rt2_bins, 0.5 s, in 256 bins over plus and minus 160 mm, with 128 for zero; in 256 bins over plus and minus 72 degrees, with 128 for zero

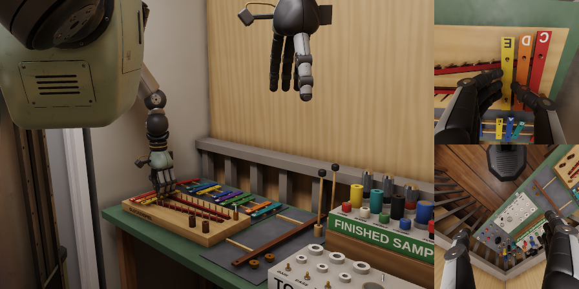R 410 -33 466, 0 0 -100, 0 100 0, 126, tips 0 -75 145, 23 74 147, 0 74 147, -23 74 147. L 99 575 64, 0 -1 -100, -66 75 -1, 13, tips 0 16 144, 23 -15 146, 0 -15 146, -23 -14 147. Base. Camera 251 -706 531, 3 97 -24, 100 -4 -3

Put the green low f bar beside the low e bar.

0 128 128 128 128 128 128 0 128 128 128 128 128 128 128 128 128 128 128 128 192 134 141 128 128 128 231 128 126 128 128 131 128 128 128 128 128 128 128 128 128 128
